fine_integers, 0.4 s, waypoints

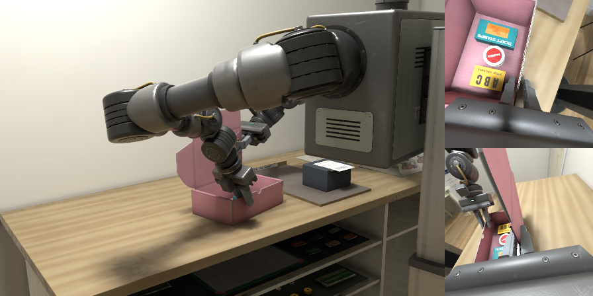R 591 -113 160, -5 90 -44, 100 6 0, 8. L 433 16 61, 3 -50 -87, -100 -6 0, 18. Base. Camera -383 914 492, 69 -69 -23, -71 -70 -3
59067,-11269,16047,-14805,-15719,-9290,833,43292,1640,6058,19851,-18780,5327,1779,0,0,0

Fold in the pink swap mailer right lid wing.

59066,-11271,16011,-14837,-15707,-9293,15,44819,6316,11756,19091,-18011,6313,0,-1,0,0
